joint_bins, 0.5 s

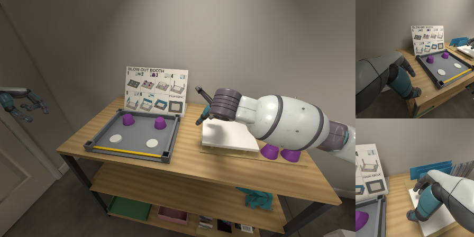R joints 93 56 -66 124 32 -91 123, 752 -223 139, 42 32 -85, 60 -80 0, 69, tips 21 13 153, 30 103 155, 5 103 154. L joints 91 44 -15 49 85 -101 -22, 825 523 190, -28 -50 -82, -88 48 0, 25, tips 21 -26 154, 22 -90 155, 9 -54 93. Torso joints 407. Base. Head -9 36. Camera 233 -13 534, 80 -12 -59, -15 -99 0

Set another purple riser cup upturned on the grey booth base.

115 176 137 155 135 130 146 148 128 128 128 128 128 128 128 128 128 128 128 128 128 128 128 128 54 128 128 128 128 128 128 128 128 128 127 128 128 128 128 128
